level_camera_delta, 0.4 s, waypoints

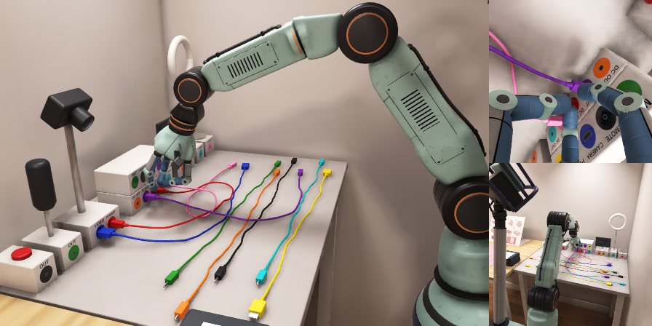R -198 386 912, -38 92 13, -87 -40 29, 13, tips 0 -8 133, 15 8 147, -15 8 146. Base. Camera 446, -1 35 94, 100 2 0

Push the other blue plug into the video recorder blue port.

R527496524502518502501t500473504i488494486m512494486 B500500500
